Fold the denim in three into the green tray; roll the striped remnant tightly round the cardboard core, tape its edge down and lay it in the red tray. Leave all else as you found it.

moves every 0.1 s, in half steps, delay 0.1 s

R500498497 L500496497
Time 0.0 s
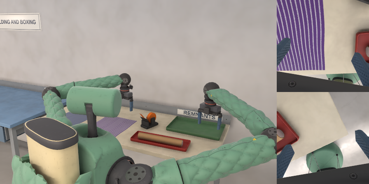C517 R601656591500600500573500431110e629619468 L476663684500600500573500431110e355626652

R500494497 L500494497
R500488497e500496511 L500488497e511490505
R500480497e500486511 L500478497e511480505
R500470497e499476510 L500468497e511470505
R501462496e499472510 L498462496e511464505
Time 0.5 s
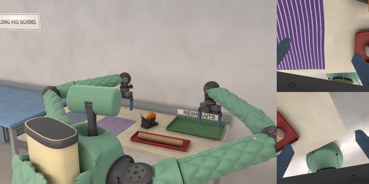C517 R601654591500600500573500431110e629617468 L476661684500600500573500431110e355624652

R500452497e500464511 L500452497e511458505
R500446497e499458513 L500444497e513452507
R500444497e499456513 L500442497e514452505
R500446497e499458513 L500446497e513452504
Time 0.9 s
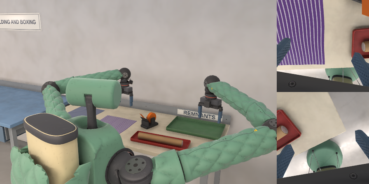C517 R601645591500600500573500431110e629609468 L476652684500600500573500431110e355616652

R500450497e499460513 L500450497e511454505
R500456497e500462511 L500454497e511456505
R500454497e500460511 L500452497e511454505
R500450497e500460511 L501450496e511452505
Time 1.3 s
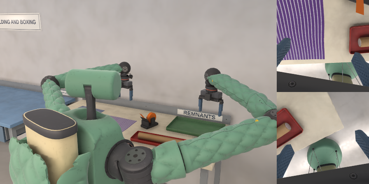C517 R601634591500600500573500431110e629597468 L476641684500600500573500431110e355604652

R501448496e500458511 L501446496e513450504
R500454494e500460511 L500452497e511454505
R498454496e499460513 L500452497e511454505
R500450497e499458513 L500450497e511452505
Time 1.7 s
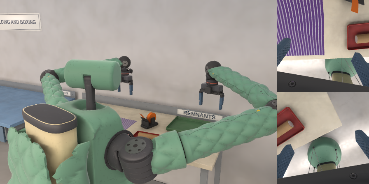C517 R601624590500600500573500431110e629587468 L476631684500600500573500431110e355594652

R500454497e499460513 L498452496e511454505
R500454497e499462513 L498452496e511456505
R500456497e499464513 L500454497e514456505
R500456497e499466513 L500456497e514458505
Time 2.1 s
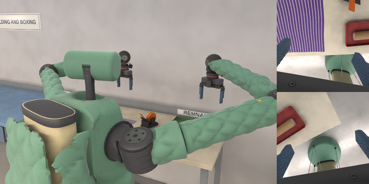C517 R601616591500600500573500431110e629580468 L476623684500600500573500431110e355587652

R501460496e499468513 L501458496e513460507
R500456497e499464513 L501454496e513458507
R500458497e499464513 L500456497e513458507
R498458496e499466513 L500458497e513458507
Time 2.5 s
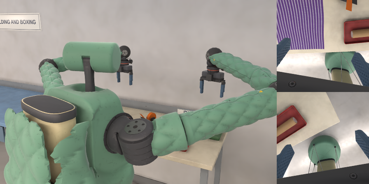C517 R601607591500600500573500431110e629570468 L476613684500600500573500431110e355577652

R498454496e499464513 L500454497e513456507
R500454497e499464513 L500454497e513456507
R501456496e499464513 L498456496e513458507
R501456496e499462513 L500454497e514456505
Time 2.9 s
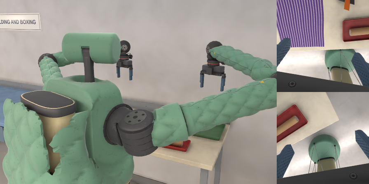C517 R601599591500600500573500431110e629563468 L476606684500600500573500431110e355570652

R500458497e499466513 L501456496e514458505
R500460497e500468514 L501458496e514460505
R500466497e500470514 L500464494e513462507
R498472496e502472513 L500472497e513464507
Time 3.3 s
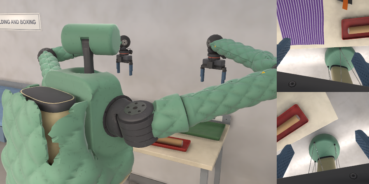C517 R601590591500600500573500431110e629553468 L476597684500600500573500431110e355560652

R498482496e500484514 L500480497e513476507
hold
hold
hold
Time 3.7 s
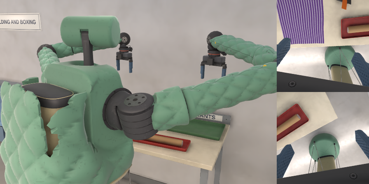C517 R601587591500600500573500431110e629550468 L476594684500600500573500431110e355557652

hold
hold
hold
B500502500
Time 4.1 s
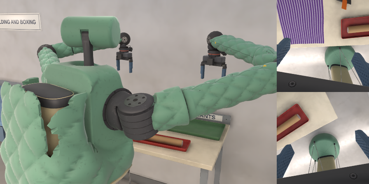C517 R601587591500600500573500431110e629550468 L476594684500600500573500431110e354557652

B500506501
B500510502
R497496500 B501514503
B501519504
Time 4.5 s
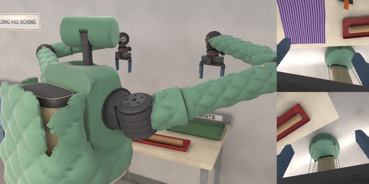C517 R598587594500600500573500432110e626550472 L473594687500600500573500432110e351558654

B501523505
B501526505
B501530506
B501535507
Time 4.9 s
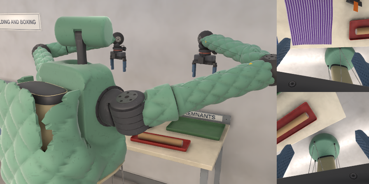C517 R589587604500600500574500433110e619550482 L462594695500600500574500433110e341557660

B502538508
B502540508
B502544509
B502548510
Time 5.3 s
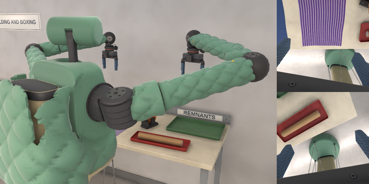C517 R574587619500600500576500435110e607550499 L445594707500600500576500435110e325557670

B502550511
B502553511
L498496496 B502555511
B502556511
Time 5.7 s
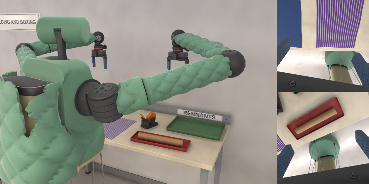C517 R557587636500600500577500437110e595550514 L425594721500600500577500437110e309557678

B502557512
B502559512
B502559512
B502562513
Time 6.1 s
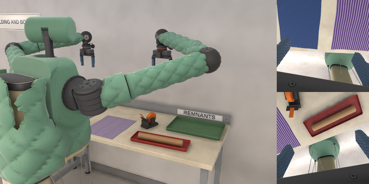C517 R535587657500600500580500439110e577550535 L400594737500600500580500439110e286557691

B502562513
B502562513
B502559512
B502560512
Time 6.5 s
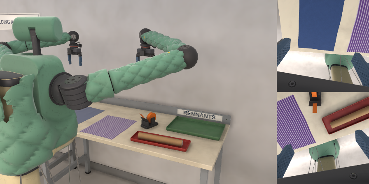C517 R506587681500600500582500443110e552550563 L369594755500600500582500443110e254557705

B502559512
B502558512
B502556512
B502554511
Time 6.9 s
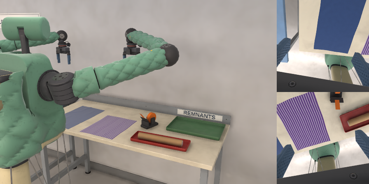C517 R483587700500600500584500446110e532550584 L343594769500600500584500446110e229557716

B502553511
B502549510
B502546509
B502543508
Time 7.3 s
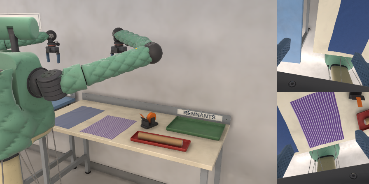C517 R461587716500600500585500448110e514550601 L320594781500600500585500448110e208557724

B502540508
B501537508
B501533507
B501529506
